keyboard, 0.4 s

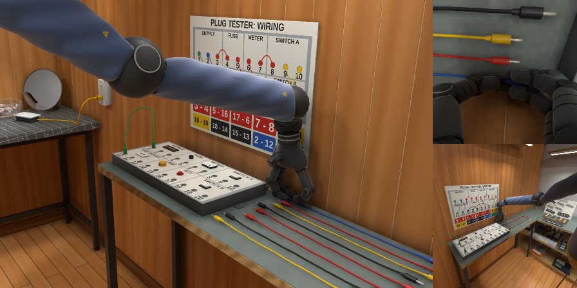R 225 541 1193, 11 99 1, -62 6 78, 15, tips 0 -20 158, 15 18 160, -15 18 160. Base. Camera 546, 0 30 95, 100 -1 0

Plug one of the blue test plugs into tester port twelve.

> d25 s30 z2
